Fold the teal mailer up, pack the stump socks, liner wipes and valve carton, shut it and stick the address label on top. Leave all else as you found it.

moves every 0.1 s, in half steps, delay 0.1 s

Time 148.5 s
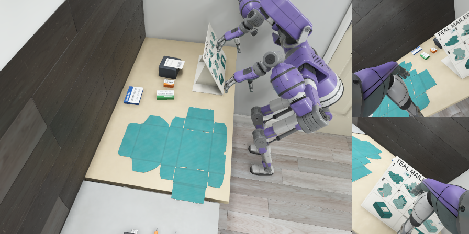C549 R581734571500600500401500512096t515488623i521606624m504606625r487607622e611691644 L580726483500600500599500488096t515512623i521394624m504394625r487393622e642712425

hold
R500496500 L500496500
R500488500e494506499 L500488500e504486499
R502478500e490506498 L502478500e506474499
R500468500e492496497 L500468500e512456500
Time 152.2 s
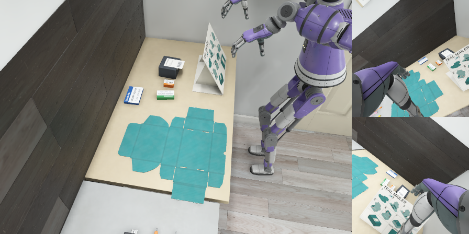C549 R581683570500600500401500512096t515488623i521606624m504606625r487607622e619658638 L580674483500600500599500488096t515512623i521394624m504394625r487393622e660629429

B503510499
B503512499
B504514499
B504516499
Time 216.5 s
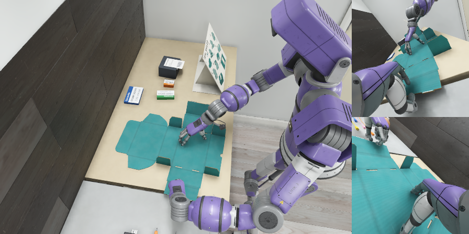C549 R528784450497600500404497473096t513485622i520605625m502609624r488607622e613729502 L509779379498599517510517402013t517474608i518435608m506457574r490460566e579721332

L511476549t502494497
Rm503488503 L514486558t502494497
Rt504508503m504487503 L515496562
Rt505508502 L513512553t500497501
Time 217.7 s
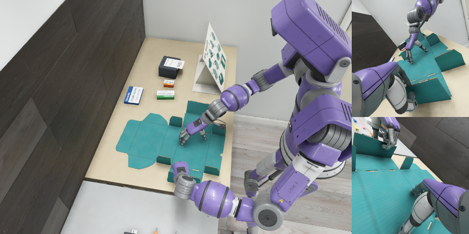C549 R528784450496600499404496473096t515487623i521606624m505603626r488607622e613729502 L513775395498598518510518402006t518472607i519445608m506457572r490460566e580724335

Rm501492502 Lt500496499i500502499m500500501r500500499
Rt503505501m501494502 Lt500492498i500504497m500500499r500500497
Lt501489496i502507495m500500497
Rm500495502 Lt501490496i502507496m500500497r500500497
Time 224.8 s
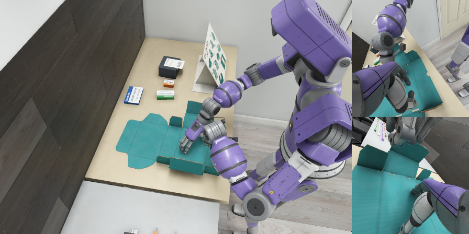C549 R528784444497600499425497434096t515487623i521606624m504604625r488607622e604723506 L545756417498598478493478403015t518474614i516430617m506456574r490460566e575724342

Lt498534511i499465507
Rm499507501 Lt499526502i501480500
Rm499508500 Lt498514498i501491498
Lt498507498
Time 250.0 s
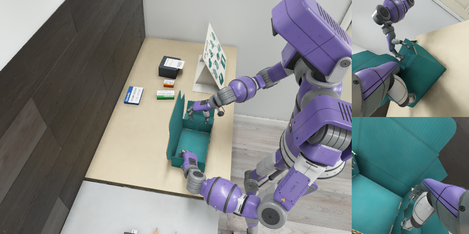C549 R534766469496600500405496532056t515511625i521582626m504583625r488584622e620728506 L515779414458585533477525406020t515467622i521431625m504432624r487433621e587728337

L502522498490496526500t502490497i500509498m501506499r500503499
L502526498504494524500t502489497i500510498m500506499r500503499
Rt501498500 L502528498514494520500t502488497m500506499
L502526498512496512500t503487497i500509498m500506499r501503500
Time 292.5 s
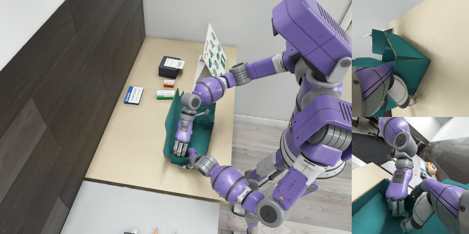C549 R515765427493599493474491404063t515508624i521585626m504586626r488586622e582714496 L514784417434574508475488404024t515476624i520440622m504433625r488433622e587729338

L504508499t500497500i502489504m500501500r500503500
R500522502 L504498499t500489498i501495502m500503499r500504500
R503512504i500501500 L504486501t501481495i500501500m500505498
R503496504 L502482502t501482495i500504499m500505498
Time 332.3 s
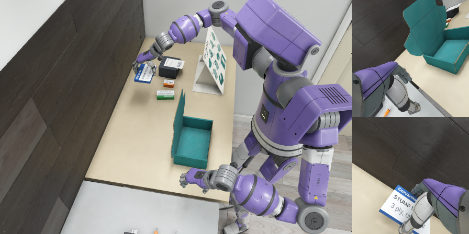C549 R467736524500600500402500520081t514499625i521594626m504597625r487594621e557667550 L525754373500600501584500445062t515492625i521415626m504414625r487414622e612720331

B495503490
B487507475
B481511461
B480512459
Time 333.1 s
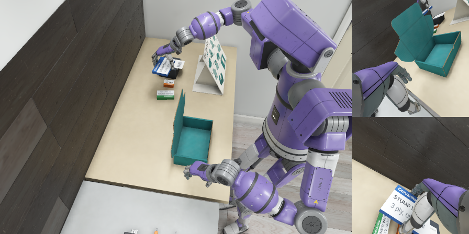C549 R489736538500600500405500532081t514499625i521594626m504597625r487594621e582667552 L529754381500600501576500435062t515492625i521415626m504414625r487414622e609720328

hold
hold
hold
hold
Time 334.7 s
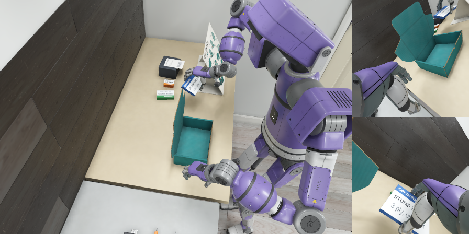C549 R534752517467592520420462545080t515499625i521594625m504595625r487594622e585670553 L528754381500600501576500435062t515492625i521415626m504414625r487414622e609720328

R601536452511510518500
R587534454510508512500
R545530449
R500522439502498498500
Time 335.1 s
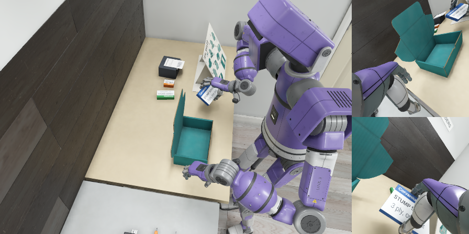C549 R551758506459587528427451547080t515499625i521594625m504595625r487594622e593695547 L529754381500600501576500435062t515492625i521415626m504414625r487414622e609720328

R462512427499492492500
R443502415494488485500
R449498404491484480500
R462496400490482476500e463554455
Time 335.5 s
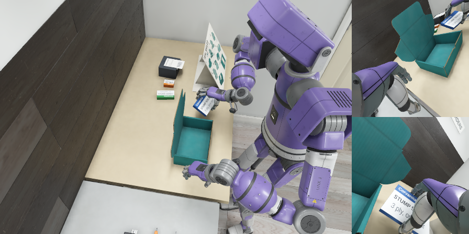C549 R542760487466591522419460542080t515499625i521594625m504595625r487594622e590709539 L528754381500600501576500435062t515492625i521415626m504414625r487414622e609720328

R470496400488482474500e457550452
R473498398487480471500
R473498398487480471500
R473498396486480473500
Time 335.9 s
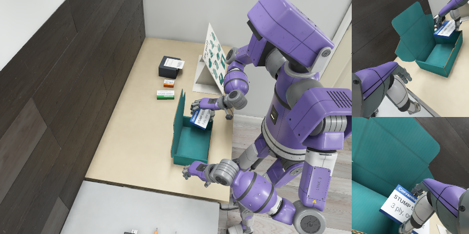C549 R536760465484598510407482532080t515499625i521594625m504595625r487594622e581720526 L528754381500600500576500435062t515492625i521415626m504414625r487414622e609720328

R473498396488482478500e450538427
R473500398489484480500e449532420
R468502399492488485500e456530415
R468504413495492491500e464522423
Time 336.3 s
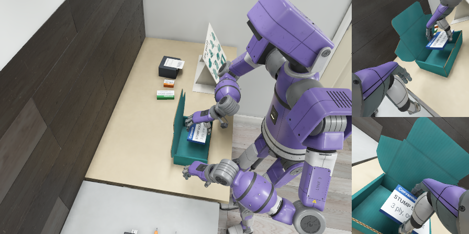C549 R531760442499600502402499521080t515499625i521594625m504595625r487594622e571728508 L528754381500600500576500435062t515492625i521415626m504414625r487414622e609720328

R480502452496496497500
R494502487
hold
R502500502
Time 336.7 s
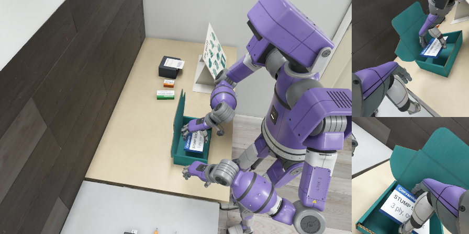C549 R528760435500600500402500520080t515499625i521594625m504595625r487594622e568729502 L528754381500600501576500435062t515492625i521415626m504414625r487414622e609720328

hold
hold
R498516502
R491540505
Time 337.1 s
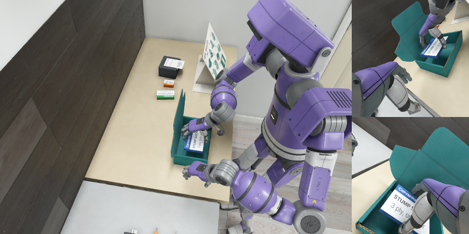C549 R528761435500600500402500520080t515499625i521594625m504595625r487594622e569729503 L528754381500600501576500435062t515492625i521415626m504414625r487414622e609720328

R489556504
R493560503
R498560502e511504504
R500560500e510504502
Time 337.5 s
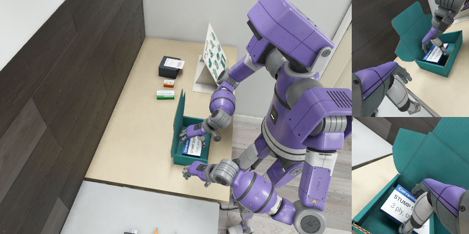C549 R526775436500600500402500520080t515499625i521594625m504595625r487594622e572730504 L528754381500600501576500435062t515492625i521415626m504414625r487414622e609720328

R500548500e508504499
R502536500
R500522500
R500512500i500492501
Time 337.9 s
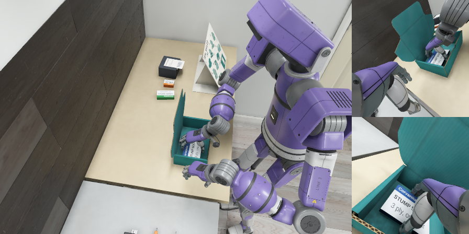C549 R526783436500600500402500520080t515499625i521594625m504595625r487594622e573731504 L528754381500600501576500435062t515492625i521415626m504414625r487414622e609720328

Rt500505501i500496501r500499500
Rt500499500i500501500r500501500
R500502500m500501500
Rt500499500i500501500m500502500r500502500
Rt500498500i500502500m500503500r500503500
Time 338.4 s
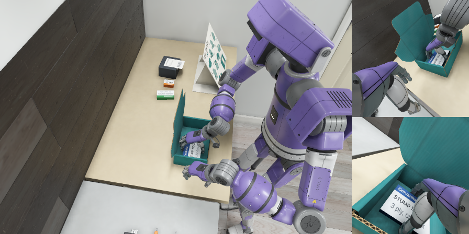C549 R526783436500600500402500520084t515497625i521596625m504596625r487596622e574731504 L528754381500600501576500435062t515492625i521415626m504414625r487414622e609720328

Rt500497500i500503500m500505500r500504500
Rt500495500i500507500m500508501r500507500
Rm500509501r500505500
Rm500508500
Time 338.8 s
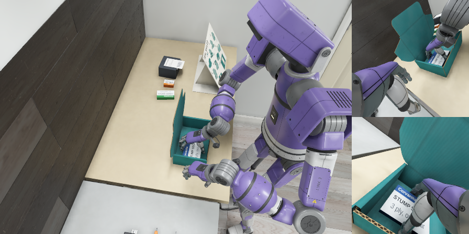C549 R526783436500600500402500520096t514491624i521603625m504602626r487603622e574731504 L529754381500600501576500435062t515492625i521415626m504414625r487414622e609720328

Rm500506499
hold
hold
Rm500501500
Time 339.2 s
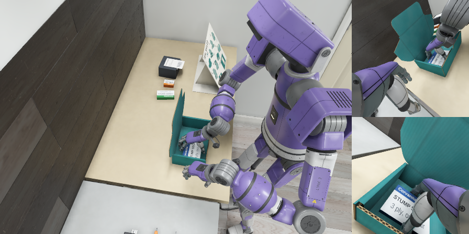C549 R526783436500600500402500520096t514492624i521603625m504607625r487603622e574731504 L528754381500600501576500435062t515492625i521415626m504414625r487414622e609720328

Rt501499500m500499500
Rm500498500e475486506
R500500498m500497500e452474508
Rm500497501e446470507
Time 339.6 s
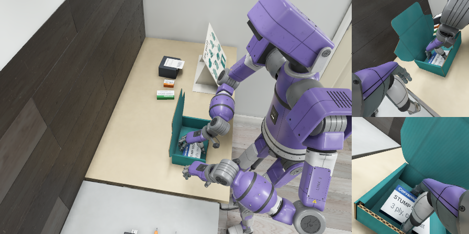C549 R526783436500600500402500520096t515491624i521603625m504606625r487603622e568729505 L528754381500600501576500435062t515492625i521415626m504414625r487414622e609720328

Rm500497501e448468505
Re451468504
R500502502m500497500e465476502
Re484488501
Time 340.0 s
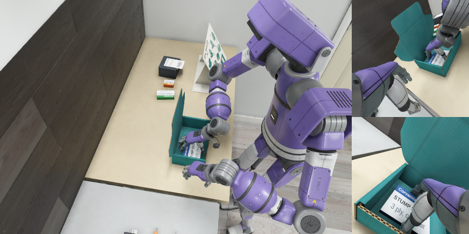C549 R526783436499600500402499520096t515491624i521603625m504604625r487603622e559722505 L528754381500600501576500435062t515492625i521415626m504414625r487414622e609720328

hold
hold
R502454500t500502501m500497501r500499500
R502408502t500506500i500494500m500492500r500493500
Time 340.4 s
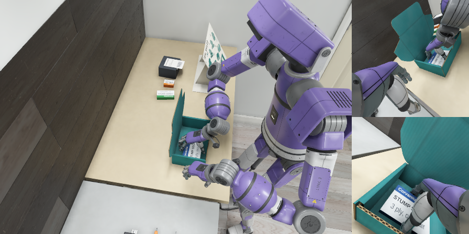C549 R527780436500600500402500520096t515491624i521603625m504602625r487603622e558721506 L528754381500600501576500435062t515492625i521415626m504414625r487414622e609720328

R505394509500504500500t500506500i500489500m500495500r500490500e478476512
R509402520500510498500t500504500i500496500m500495500r500495500e480478511
R511432532500522498500i500496499m500495500r500496500e494490509
R509468542500534498500i500498500e507500509
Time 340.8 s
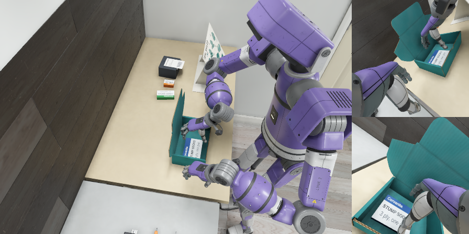C549 R528760440500600500404501528082t516498625i521595625m504595625r487594622e554717509 L528754381500600501576500435062t515492625i521415626m504414625r487414622e609720328

R509486542498538498500t499501499e490484510
R508490538498536498500t500504500e443436511
R505490543500536498500t500503500i500498500m500499500e425410510
R502492547501538496500t500506501i500496500m500497500e444420509
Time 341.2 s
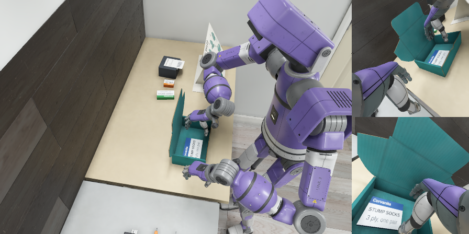C549 R530757449501600498415502553077t515500625i521592625m504593625r487593622e546706511 L528754381500600501576500435062t515492625i521415626m504414625r487414622e609720328

R506492546499538496500t499500500i500499500m500499500e466440510
R508492548499538496500t500500499i500502500m500501500e483454519
R507500566495536493500t500499499e506458546
R506510584490532490500e537460579
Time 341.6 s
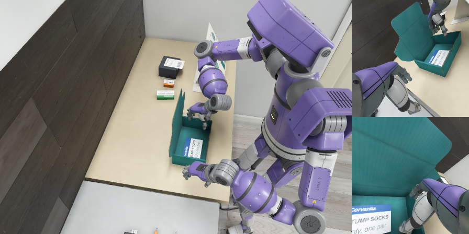C549 R532756461504600495434506575076t515501624i521592625m504592625r487593622e542695517 L528754381500600501576500435062t515492625i521415626m504414625r487414622e609720328

R508518599484528489500e564456598
R510524607482524489500e587454606
R510526609482522489500
R509524611480524488500
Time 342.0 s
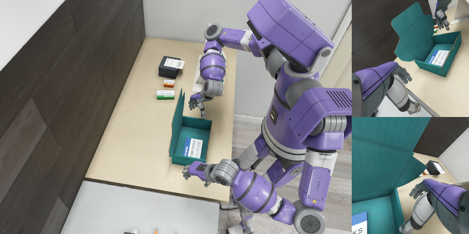C549 R534761483510598481451522584076t515501624i521592625m504592625r487593622e560685539 L528754381500600501576500435062t515492625i521415626m504414625r487414622e609720328

R500516609482524489500
R487504599485520491500
R461478576495516495500
R436450556504514501500
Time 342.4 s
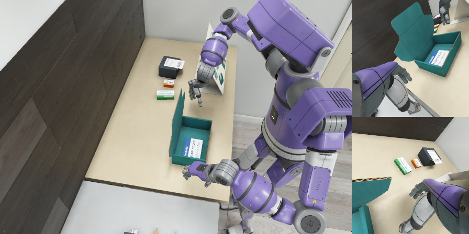C549 R530761504512594469467534588076t515501624i521592625m504592625r487593622e575673549 L529754381500600501576500435062t515492625i521415626m504414625r487414622e609720328

R424436540510510504500
R423436538510510502500
R420444539512512502500
R420458543513514504500
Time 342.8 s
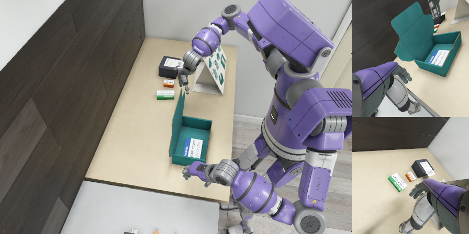C549 R513748513508596474474527593076t515501624i521592625m504592625r487593622e571672548 L528754381500600501576500435062t515492625i521415626m504414625r487414622e609720328

R425494550520520503500
R433534558526524504500e447524469
R439556559528526505500
R442564557526524504500
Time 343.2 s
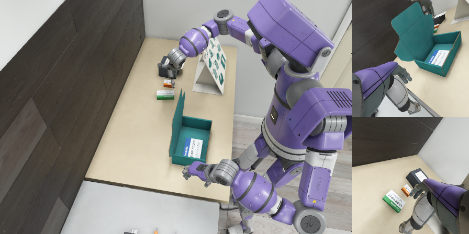C549 R497752526502599490490510599076t515501624i521592625m504592625r487593622e560677542 L528754381500600501576500435062t515492625i521415626m504414625r487414622e609720328

R460584542520518503500
R478594525513512504500
R492568511
R500528502
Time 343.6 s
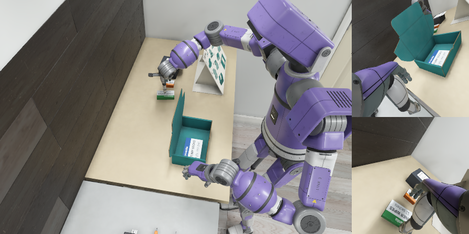C549 R491768533500600499500501600076t515501624i521592625m504592625r487593622e553686534 L528754381500600501576500435062t515492625i521415626m504414625r487414622e609720328

hold
hold
R500526500
R502550500
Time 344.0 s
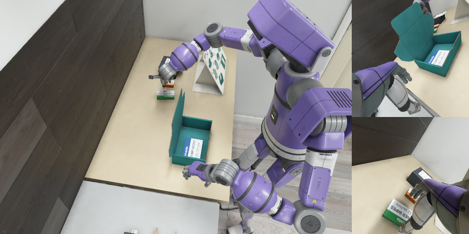C549 R491771533500600500500500600076t515501624i521592625m504592625r487593622e553687533 L528754381500600501576500435062t515492625i521415626m504414625r487414622e609720328

R506558499500498500500
R504554499500498500500
R504544499
R502530498e492510486
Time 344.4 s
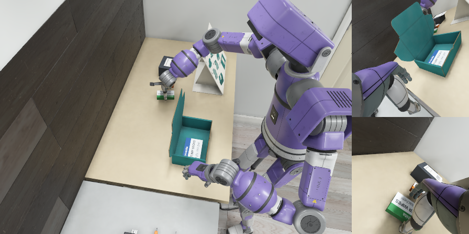C549 R492782532500600500499500600076t515501624i521592625m504592625r487593622e552693529 L528754381500600501576500435062t515492625i521415626m504414625r487414622e609720328

R500516500e493502493
hold
hold
Rt500504500i500497500m500497500r500497500
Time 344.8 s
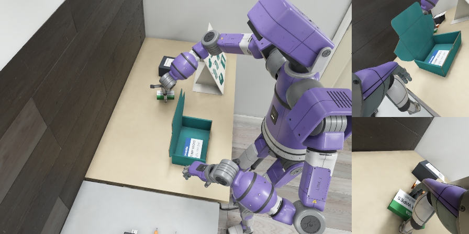C549 R492784532500600500499500600076t515501624i521592625m504593625r487593622e551693528 L528754381500600501576500435062t515492625i521415626m504414625r487414622e609720328

Rt500510500i500492500m500491500r500492500
Rt500513500i500488500m500488500r500488500
Rt500512500i500488500m500488500r500488500
Rt500502500i500499500m500500501r500495500
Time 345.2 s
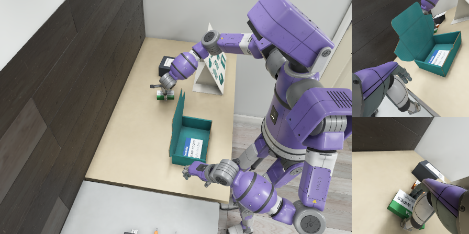C549 R492784533500600500499500600057t515512624i521584625m504583625r487582622e551693528 L528754381500600501576500435062t515492625i521415626m504414625r487414622e609720328

Rt500505500i500498500m500501500
Rt500510499i500497500m500500499r500499500
Rt500511499i500495500m500499500
Rt500511499i500493500m500496500r501498500
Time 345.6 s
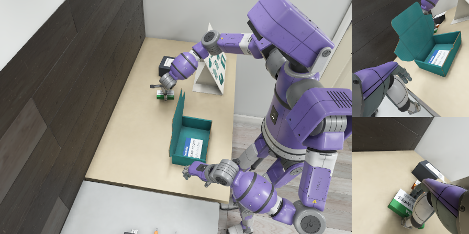C549 R492784532500600500499500600052t516515624i521582625m504582625r487581622e551693528 L528754381500600501576500435062t515492625i521415626m504414625r487414622e609720328

Ri500492499r501497499
Rt500511499m500496500
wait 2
R500456498
R506412499498500500500
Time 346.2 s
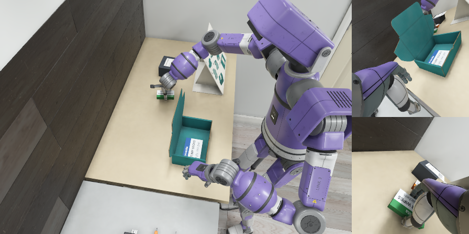C549 R493783532500600500499500600051t516515624i521581625m504581625r488580621e551691530 L528754381500600501576500435062t515492625i521415626m504414625r487414622e609720328

R531408497490498500500
R564432493478496498500
R587456488468494499500
R600478483466492498500
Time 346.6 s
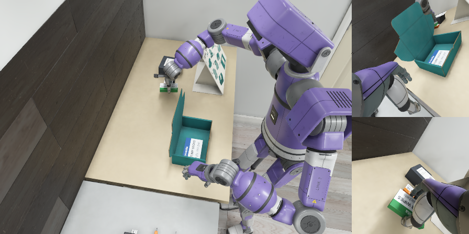C549 R502766531500599489497511599051t516515624i521581625m504581625r488580621e564680543 L528754381500600501576500435062t515492625i521415626m504414625r487414622e609720328

R603488469466490496500
R595496453468490495500
R584504437474488496500
R578510424478486496500
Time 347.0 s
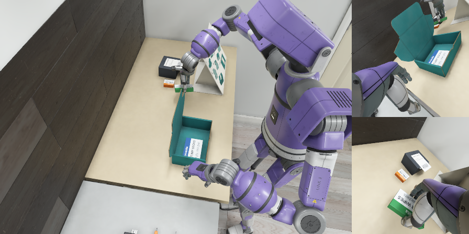C549 R523764522504594467490533594051t516515624i521581625m504581625r488580621e578671551 L528754381500600501576500435062t515492625i521415626m504414625r487414622e609720328

R575512419480484497500
R567508418482484497500
R547498413494486499500
R529486401504486501500
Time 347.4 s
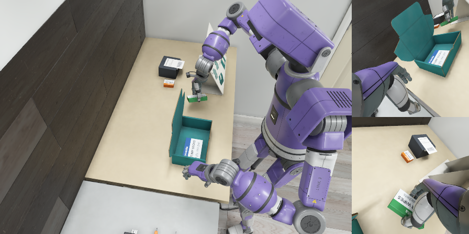C549 R538765504510589456480545587051t516515624i521581625m504581625r488580621e579672551 L528754381500600501576500435062t515492625i521415626m504414625r487414622e609720328

R506476393516488503500e425556463
R491470389523488506500e397568440
R482466391525486508500
R485472398523482508500
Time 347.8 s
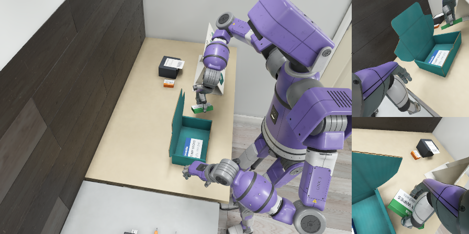C549 R539760481510594469470533590051t516515624i521581625m504581625r488580621e559686539 L528754381500600501576500435062t515492625i521415626m504414625r487414622e609720328

R486482416517474509500
R488496441511466508500
R490502454507464507500
R489502458507464507500
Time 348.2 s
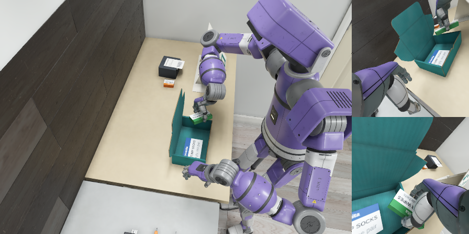C549 R536757465509598482449520584051t516514624i521581625m504581625r488580621e547694524 L528754381500600501576500435062t515492625i521415626m504414625r487414622e609720328

R489502460505464507500e473504465
R489504458505464507500e473500467
R491504458505462507500m500497499r499499500
R491502458505464507500
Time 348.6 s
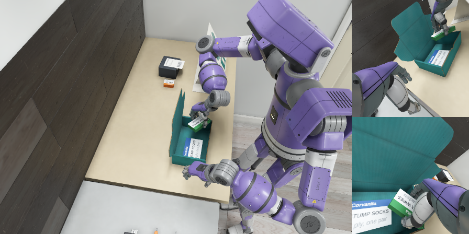C549 R534758456508599489427513567051t516514624i521581625m504581625r488580621e542695516 L528754381500600501576500435062t515492625i521415626m504414625r487414622e609720328

R491504458505464507500
R489504458505464507500
R491502458505464507500
R491504458505464507500e479492468
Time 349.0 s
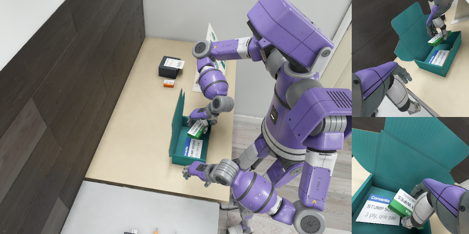C549 R531759447505600495411506545051t516514624i521581625m504581625r487580621e538696509 L528754381500600501576500435062t515492625i521415626m504414625r487414622e609720328

R486508451505462507500e478492462
R484512449505466507500e482498460
R490508466503480505500
hold
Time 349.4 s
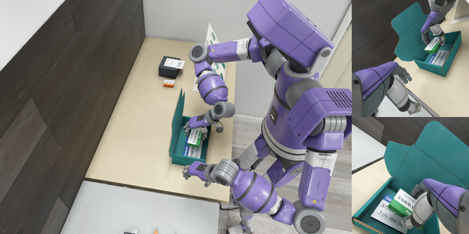C549 R528761437500600500402500521051t516514624i521581625m504581625r487580621e534695502 L528754381500600501576500435062t515492625i521415626m504414625r487414622e609720328

R500500500
hold
R498504502
R487526502
